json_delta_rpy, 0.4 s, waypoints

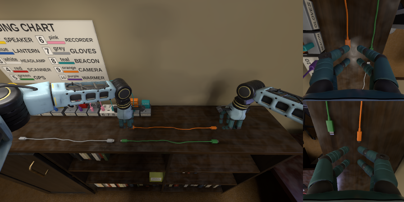R 507 -382 64, 0 0 -100, 100 1 0, 18, tips 19 -17 131, 19 17 131, -19 18 131, -19 -17 131. L 508 118 66, 0 1 -100, -100 0 0, 16, tips 19 15 131, 19 -16 131, -19 -16 131, -19 16 131. Base. Head 0 43. Camera 138 -3 572, 73 0 -68, 0 -100 0

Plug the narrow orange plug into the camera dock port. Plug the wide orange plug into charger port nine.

{"right": {"position": {"x": 10.9, "y": 40.1, "z": -17.5}, "rotation": {"roll": -0.1, "pitch": 0.0, "yaw": 0.0}, "index": {"index_x": 0.0, "index_y": 0.0, "index_z": -0.1}, "middle": {"middle_x": 0.0, "middle_y": -0.3, "middle_z": 0.1}, "ring": {"ring_x": 0.0, "ring_y": -0.8, "ring_z": -0.4}}, "left": {"position": {"x": 12.2, "y": -23.6, "z": -23.6}, "rotation": {"roll": 0.0, "pitch": 0.0, "yaw": -0.5}, "grip": 0.20, "thumb": {"thumb_x": 0.0, "thumb_y": 4.0, "thumb_z": 0.0}, "index": {"index_x": 0.0, "index_y": -3.0, "index_z": 0.0}, "middle": {"middle_x": 0.0, "middle_y": -3.0, "middle_z": 0.0}, "ring": {"ring_x": 0.0, "ring_y": 3.0, "ring_z": 0.0}}, "base": {"forward": 0.0, "left": 0.1, "turn_left": 0.0}, "head": {"pan": 0.1, "tilt": 0.0}}
